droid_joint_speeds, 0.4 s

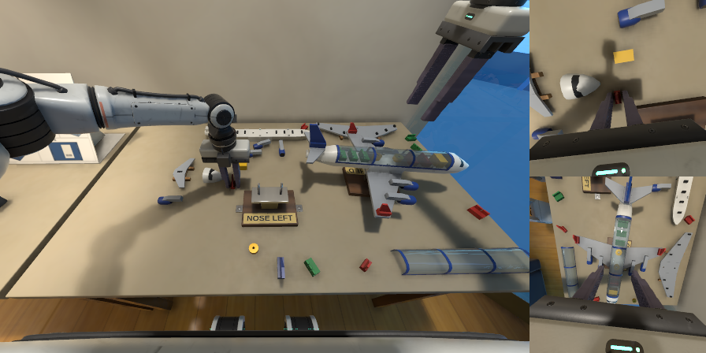R joints 128 42 -119 65 -64 100 -65, 531 -358 279, 0 1 -100, 99 -11 0, 65. L joints 97 20 -113 79 101 -72 -125, 522 106 13, -1 0 -100, 0 -100 0, 23. Torso joints 269. Base. Head 0 49. Camera 148 0 475, 66 0 -75, 0 -100 0

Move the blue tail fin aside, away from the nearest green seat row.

[0.00, 0.00, 0.00, 0.00, 0.00, 0.00, 0.00, 0.49, 0.12, 0.04, 0.09, 0.08, 0.06, -0.15, 0.03, 0.82, 0.000, 0.000, 0.000, 0.000, 0.00, 0.00]
